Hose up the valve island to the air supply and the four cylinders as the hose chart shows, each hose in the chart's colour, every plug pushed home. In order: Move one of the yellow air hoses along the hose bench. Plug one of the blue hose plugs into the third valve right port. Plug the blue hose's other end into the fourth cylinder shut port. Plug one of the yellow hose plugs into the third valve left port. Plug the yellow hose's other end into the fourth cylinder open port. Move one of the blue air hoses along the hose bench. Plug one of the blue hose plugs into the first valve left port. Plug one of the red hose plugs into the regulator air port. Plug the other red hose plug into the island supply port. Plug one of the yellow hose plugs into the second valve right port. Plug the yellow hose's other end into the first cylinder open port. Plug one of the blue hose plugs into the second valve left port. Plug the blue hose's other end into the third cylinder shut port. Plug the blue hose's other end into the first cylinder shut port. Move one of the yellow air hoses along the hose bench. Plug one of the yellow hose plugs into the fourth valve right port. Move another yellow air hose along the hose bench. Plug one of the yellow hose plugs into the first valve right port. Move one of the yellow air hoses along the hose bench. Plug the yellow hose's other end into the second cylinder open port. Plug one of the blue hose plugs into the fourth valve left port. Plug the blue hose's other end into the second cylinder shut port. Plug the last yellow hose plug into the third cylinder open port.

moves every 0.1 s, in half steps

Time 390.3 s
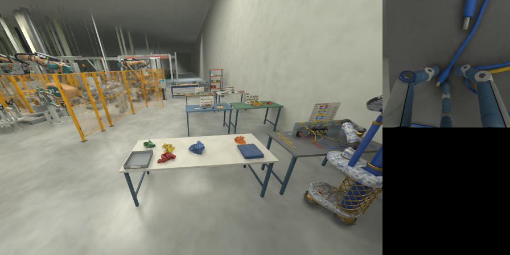C526 R999788643500600500514500599032t500476646i521512646m479512646e999692638

R499506502t500504500i496498500m503498500
Rt500504500i496498500m503498500
Rt500504500m503498500
Rt500504500i497498500m503498500
Rt500504501i497498501m503498501
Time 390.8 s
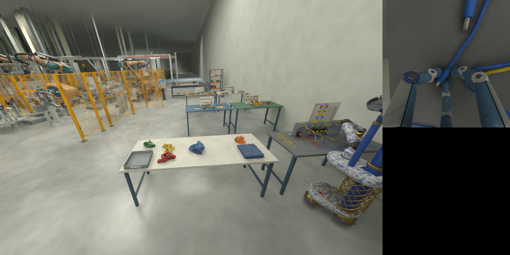C526 R999788643500600500514500599021t500481646i516510646m483510646e999692638

R500508503t500504501i497498501m503498501
R500510503t500499500i496498500m499500500
R500514503i495497500
Ri497498500
R500516500t500510496i490494494m512494495
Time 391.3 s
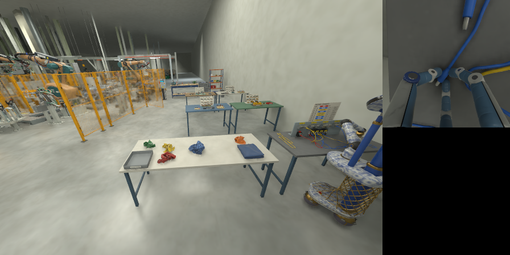C526 R999788643500600500514500599018t500482646i512507646m484509646e999692638

Rt500519491i480488486m523487487
Rt500525487i473484479m529483480
Ri476484480m522485482
Rm519485484
hold
R500510506
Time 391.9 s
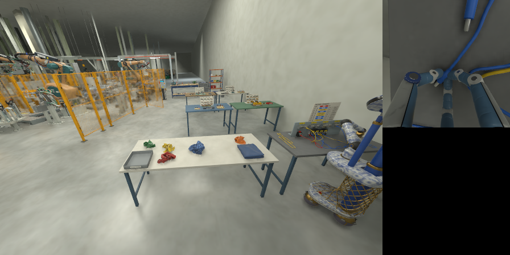C526 R999789642500600499514501599006t500485645i507507644m495507642e999692638

R500504506
R500496506
R500486503
R500476500t500521488i480486484m515487487
R500472500t500517492i485489489m510490492
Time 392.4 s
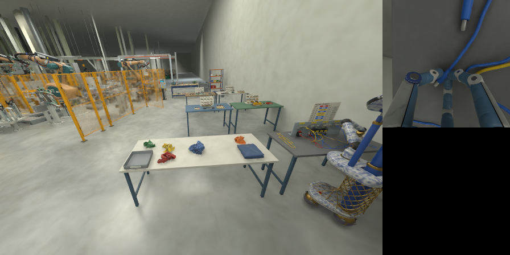C526 R999785643500600500514500599006t500485646i507507644m495507642e999690637

R502470501
R500470500e491492498
R500474500t500517491
hold
R500496500
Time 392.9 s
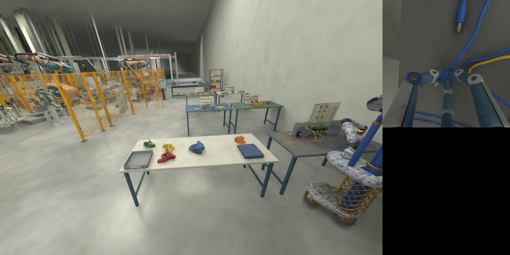C526 R999779643500600500514500599007t500484646i507507644m495507642e999688636

hold
hold
R500492500500498500500
R497480503500494500500
R493466508500486500500
R488454514503476500500
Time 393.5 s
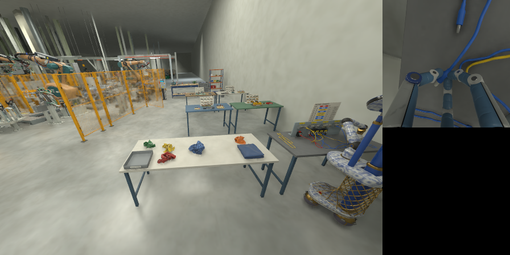C526 R999775644500600500508500600007t500484646i507507644m495507642e999686635

R480442523503466500500
R472434532503456500500e473468476
R462434541503446500500t500519489i484488488m512489491e470468474
R455436548504440498500t500521488i482487486m514488489e470466471
R449444556504440498500t500523486i479485483m517486486
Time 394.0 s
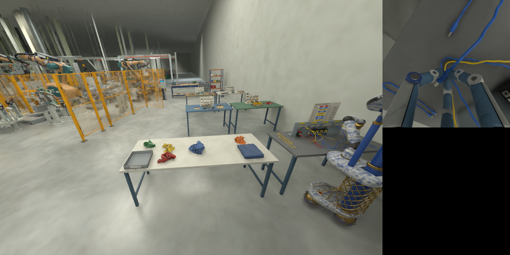C526 R999758654500600503464497593006t500485646i507507644m495507642e991676627

R445454563504438498500t500524485i478484482m518486485
R441462568504438498500t500522487i481486485m515487487
R439466567504440498500t500523486i480485484m517486486
R438468568504438498500t500522487i482485485m515487487e478492492
R437468570505438497500t500517491i487488490m510490492e480496496
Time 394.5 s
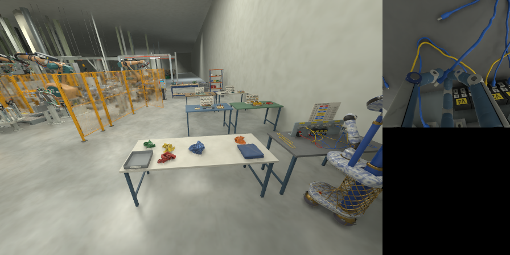C526 R999747672500600507418496558006t500485646i507507644m495507642e984671622

R437470570504438495500t500520489i484487488m513488490
R438468568504440495500t500522487i481485485m515487487
R441470568505442497500t500524485i479484482m518485485
R441474568505442497500t500522487i481485485m515487487
R450484560504452495500t500523486i480485484m516486486
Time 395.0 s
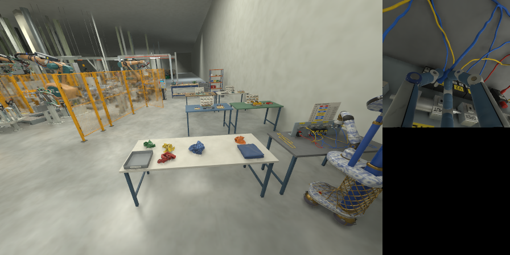C526 R999739691500599510400499504006t500485646i507507644m495507642e982671623

R461492554504462495500t500524485i479484482m517485485
R471502546504472498500t500522487i482485485m515487487e496518523
R481512537503482500500t500519489i484487488m512488490
R492516527t500517490i487488490m510490492
R499516520
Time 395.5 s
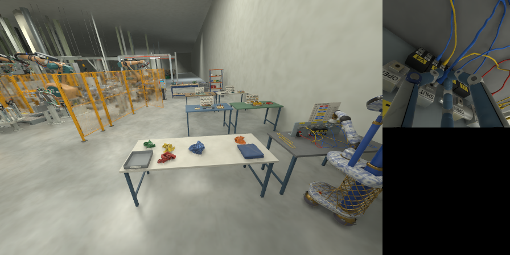C526 R999740703499599512402502480006t500485646i507507644m495507642e981676628

R499514513
R499508507
R500504503
hold
hold
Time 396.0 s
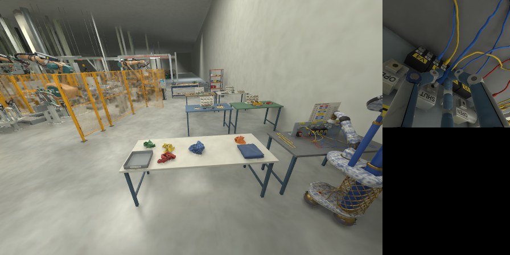C526 R999742705499599512402502481006t500485646i507507644m495507642e981678630

hold
R502500504
R505502510500502500500
R504506511
R498506511
R496506510
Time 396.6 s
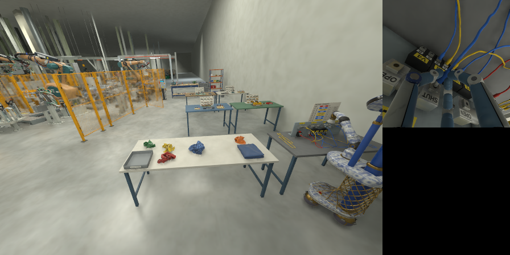C526 R999743707499599512402502482006t500485646i507507644m495507642e982679632

R498506509
R498504509
R498500506
R499498504
R500496503503500500500
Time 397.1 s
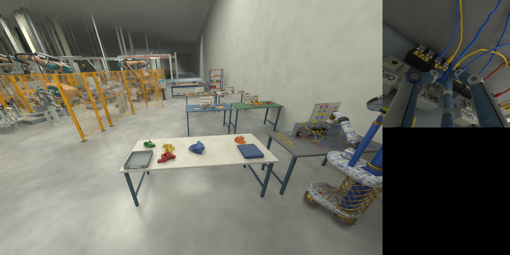C526 R999744709499599512402502482006t500485646i507507644m495507642e983681633

R500494503
R499492504503500500500t500520488i484487487m512488490
R500492506t500522487i481486485m514486488
R500490506503500500500t500524485i479484483m517485486
Rm517485485
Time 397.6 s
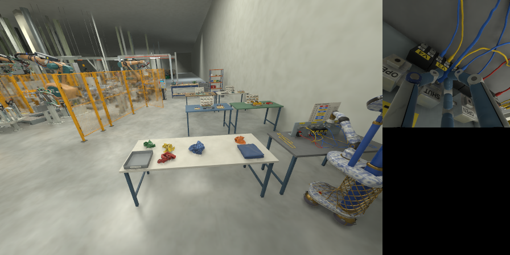C526 R999743710499599514402502482006t500485645i507507644m496508643e983680632

hold
hold
R500496503507500501500
R500498503513500501500
R500498503516500500500
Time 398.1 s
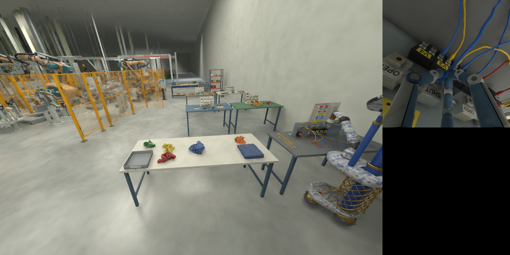C526 R999743710499598518402502482006t500485645i507507644m496508643e982678631

R498498506514500502500
R498498511
R498498517504500498500m517485484
R499498520
R497498519503500500500
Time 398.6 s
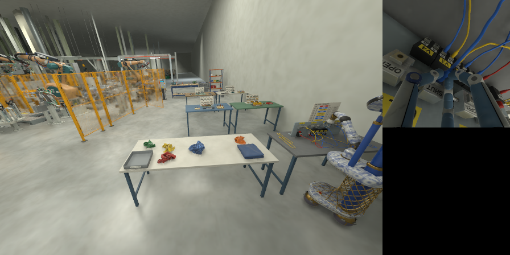C526 R999743712499597524402503482006t500486645i508508644m497508642e982677629

R498498514
R498498511
R498498506t500521488i476483481
R498498499
R498498499
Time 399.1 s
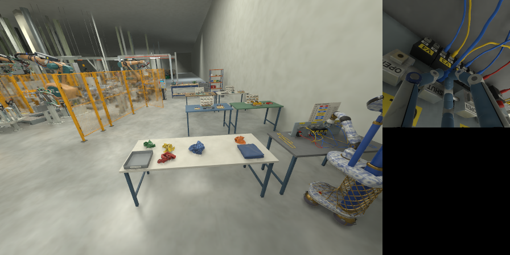C526 R999742712499597525402503483006t500486645i507508644m497508642e982677629

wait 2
Rt500512494i488491492m509492493
R500498500t500500499i499500500m501500500
R498496499t500499500i501500500m499500500
R500494497t500499500i501500500m499501500
R501488490t500499499i501501499m498501499
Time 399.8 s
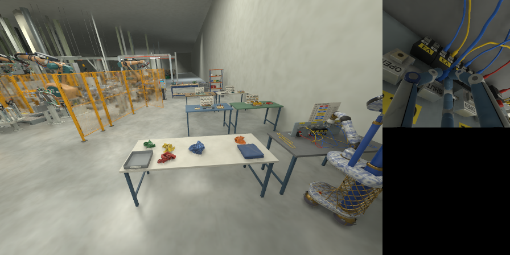C526 R999742712499597525402503482010t500483646i509509645m495508643e982676628

R503482479500502500500t500498500i502501500m498502500
R507480461497510503500t500491501i510505501m489505502e490480478
R512484444496520505500t500493501i511504501m487504503e488476471
R519494424493532508500t500495501i509503501m488502503e489470461
R526508409491546511500i505501501m492501502e491470458
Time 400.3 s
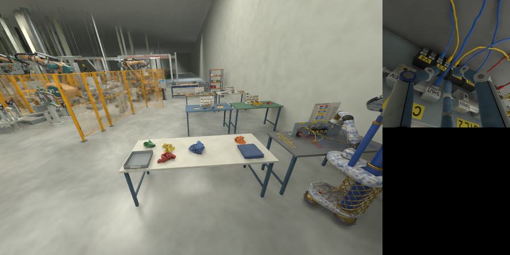C526 R999738699499597524400500497030t500475646i519513646m482513645e979670620

R534526400489562512500t500499500i503500501e492476464
R539542391485574514500t500499500e492484472
R541552392485578514500e493492486
R541560392485580511500m499500500e494498498
R539564394484582510500e495504509
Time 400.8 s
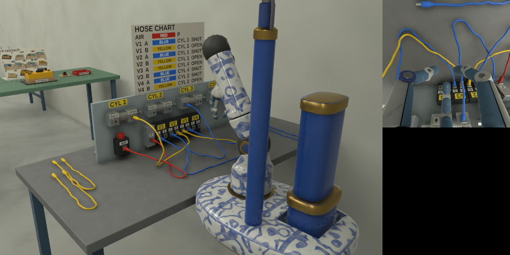C519 R531617633490599512401491491035t500474647i522512647m478513646e521533549

R595568443483582497500e487512515
R588574449485580495500e481522526
R577576455487574494500e478528537
R564576461491562494500e480532543
R547572471493548495500e482534542
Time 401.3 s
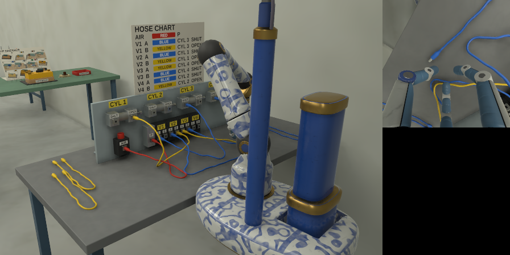C519 R556639618498600502423497564035t500474647i522512647m478513646e517539556

R529562482495530497500
R515548491497516496500
R507532497500508498500
R502518500
R500508500
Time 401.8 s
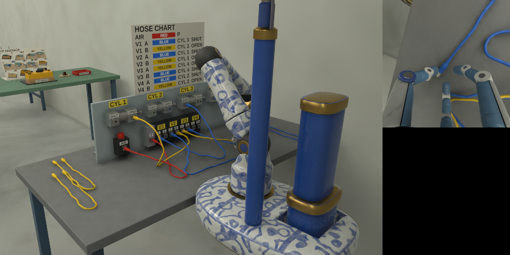C519 R561650615500600500435500576035t500474647i522512647m478513646e515544563

hold
hold
hold
R499506496500506500500
R499516494500512500500
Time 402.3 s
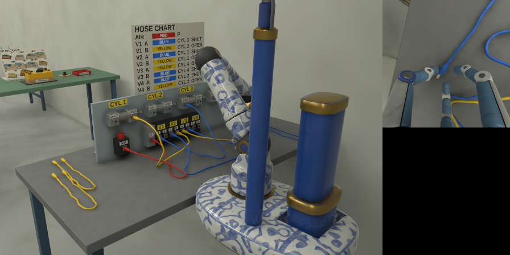C519 R560652615500600500437500578035t500474647i522512647m478513646e515545564

R499524494500512498500
R499526496500510498500
R500522498
R500514500
R500508500i501501500
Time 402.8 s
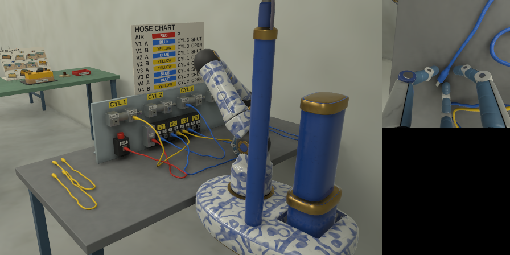C519 R560657614500600500442500581035t500474646i522512646m478513646e514547566

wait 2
Ri501501501
Rt500502501i499500501m501499501
Rt500504501i497499501m503498501
Rt500505500
R500508500t500506500i496497500m504497500
Rt500506500i496497500m505497500
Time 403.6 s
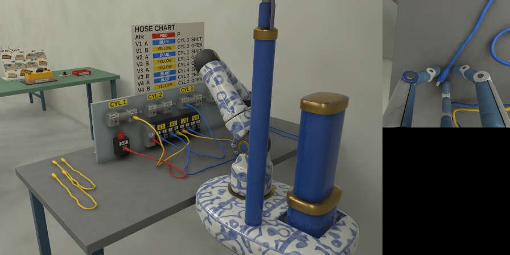C519 R560656614501600500442500581028t500479647i520511646m480511647e514547566

Rt500505500i496498500
Rt500506500i496498500m504498500
Rt500506500i496498500m504497500
R498510500500500502500t500501500i496498500m500499500
R498512500i496497500
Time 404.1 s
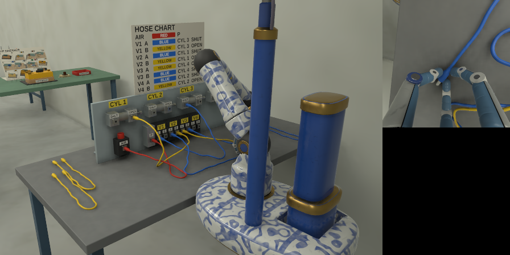C519 R560656614501600500442501582018t500484647i514509647m484510647e514547566

R498514500i495497500
R498516500
Ri495497500
hold
R498518500i495497500
hold
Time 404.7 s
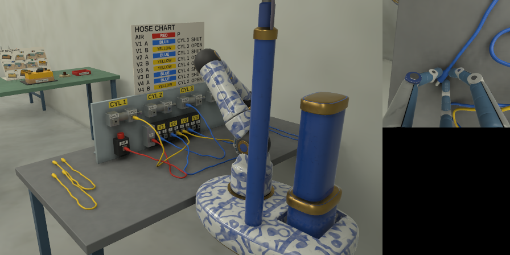C519 R560656614500600500442500581017t500483647i511507647m483509647e514547566

Rt500506497i493496496m507497497
Rt500515493i483490489m518490490
R500516500t500523487i474484479m527485481e493510507
R498506502t500523487i474482478m524485482
R499496504i476482479m519486485
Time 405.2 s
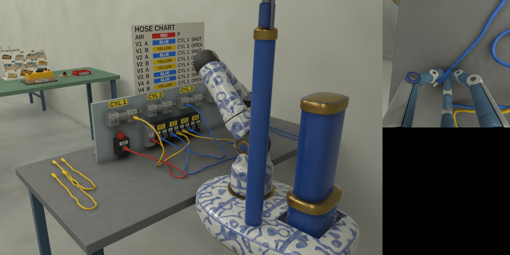C519 R560657614500600499442501581006t500485645i506507644m494507642e513548566

R500486502
R500478500t500520489i479484483m516488488
R500474500t500516492i484487488m511491492
R500470500
R500470500
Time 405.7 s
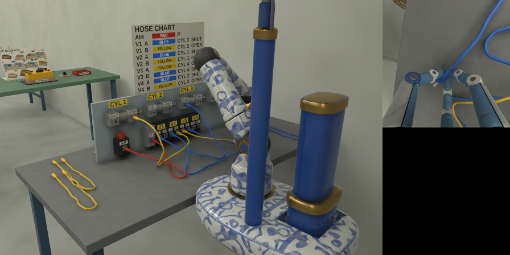C519 R560651614500600500442500581007t500484645i506507645m494507642e514545563

R500476500
R500486500
hold
hold
hold
hold
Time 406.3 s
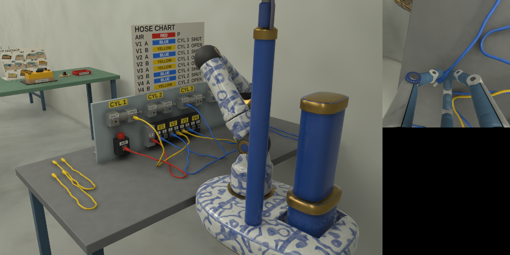C519 R560648614500600500442500581007t500484646i506507645m494507642e514543561

R498492498500498500500
R495482495500496500500e493494485
R485468487500492500500
R474456479500486500500
R460440469500478502500t500518491i482486486m512490491
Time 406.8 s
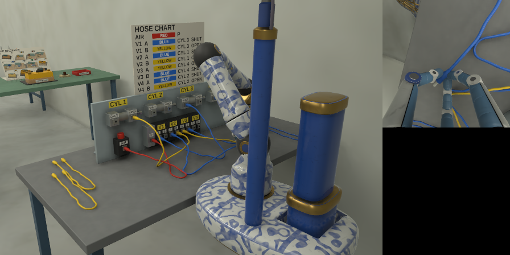C519 R557641611500600501437500578007t500484646i506507645m494507642e514539554

R449430459500472502500t500520489i480484483m514488489e507456407
R442424452502466502500t500522487i477483480m517487486e509458395
R435422449500464500500t500523487i477483479m518486485e512466390
R435420447500462500500e504480393
R435422447500462502500e489496400
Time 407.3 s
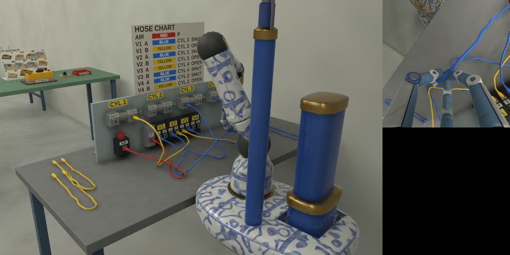C519 R543622600499600503418498558006t500485646i505507644m494507642e516529525

R433424448500462502500
R429428448500462500500
R423440449500464500500
R415450451500462502500
R410464454500462502500
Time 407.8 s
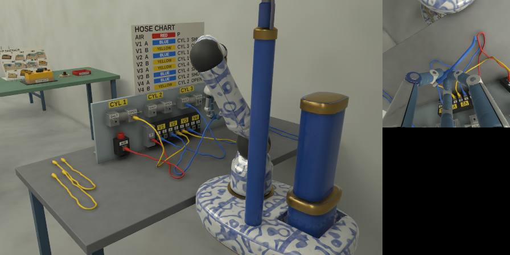C519 R521602585497600505403496522006t500485646i505507644m494507642e510534501

R404476455500464502500
R396484455500462500500
R392490455502462500500
R392492457502462502500
R394492455502462502500e499512474
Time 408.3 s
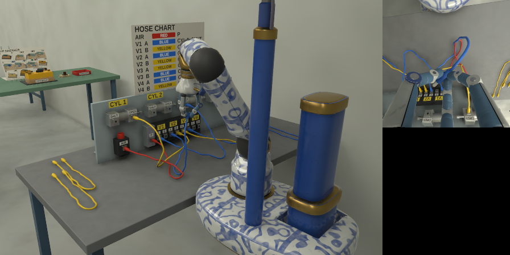C519 R493598573497600506401497487006t500485646i505507644m494507642e511537489

R392492455502462502500e496512480
R390492458502462502500e496506491
R395496471502464502500e491502506
R398502487502464502500e482502522
R400508507502462502500e468506537
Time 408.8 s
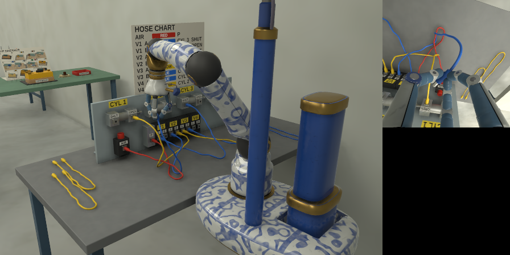C519 R465597564495600507411499454006t500485646i505507644m494507642e507540488

R403512526502462502500e456510549
R407520546505462503500i478483481e448518561
R412526560505464503500e444526568
R420528562504470501500e446532567
R433528555502474502500e453532562
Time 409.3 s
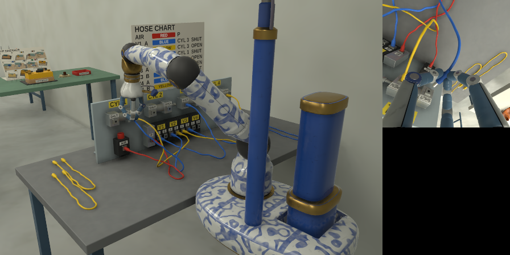C519 R441602576494599509430502428006t500485646i505507644m494507642e493546505

R446530547503480504500
R458532538503488504500
R471528528
R481522520500498502500
R490516512t500521488i481484484m516488488
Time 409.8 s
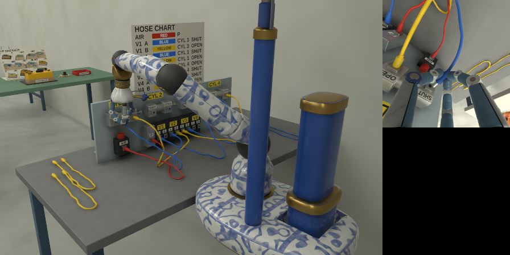C519 R431609585493599509438503421005t500485646i505507644m494507642e485553515

R493510507t500517491i486487489m511491492
hold
hold
hold
R498502509500504500500
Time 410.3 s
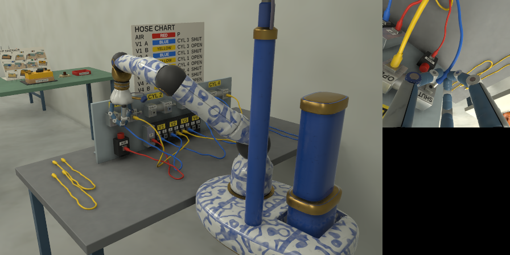C519 R430610586492599509439502421006t500484646i505507645m494507642e485553516

R493506516500508500500
R490508514
R491506508
R491504506
R491506504
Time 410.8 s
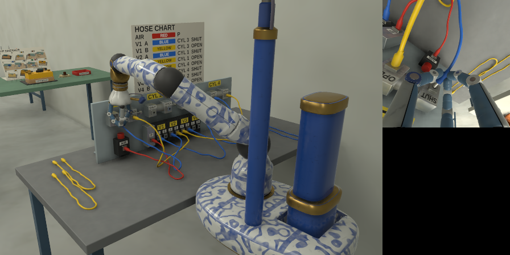C519 R428612589492599510436503423006t500485646i505507645m494507642e483556519

R493504503
R497500505
R499498504500500502500
R498496502
R496492503500500502500t500518490i484487487m511489491
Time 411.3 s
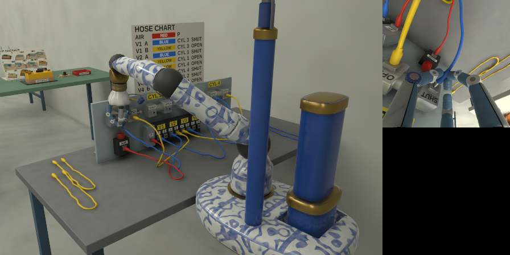C519 R426612590492599510436502423006t500485646i505507645m494507642e482556520

R497490505502500502500t500521488i481485484m514488488
R497490505t500523487i479484482m517487486
R496490503503500504500t500524486i478483480m518486485
R498492502
hold
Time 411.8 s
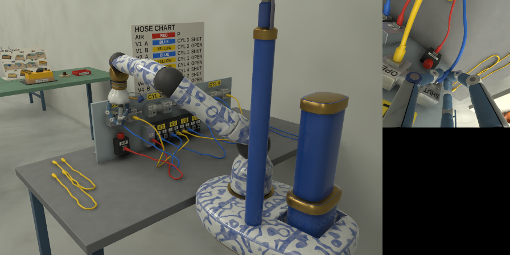C519 R426611590490599511436502423006t500485645i505507644m494507643e483556520

R498496502
hold
hold
R500498502505500503500e499502486
R498498502509500506500
